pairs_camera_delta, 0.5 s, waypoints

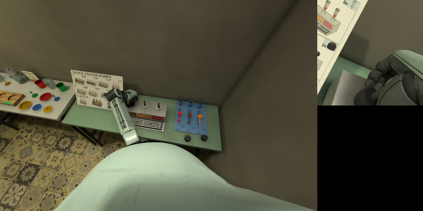R -207 -22 988, 1 57 82, 47 -73 50, 50, tips 18 21 148, 30 90 150, 8 91 149, -13 49 74. Base. Head -8 56. Camera 945, 0 -56 -83

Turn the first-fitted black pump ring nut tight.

position x=+1 y=+2 z=+1 rotation rx=+0.3 ry=-21.3 rz=-30.3 grip=+1 thumb thumb_x=+1 thumb_y=+0 thumb_z=+0 index index_x=+0 index_y=+0 index_z=+0 middle middle_x=+0 middle_y=+0 middle_z=+0 ring ring_x=+0 ring_y=-1 ring_z=+6 | base forward=+0 left=+0 turn_left=+0.0
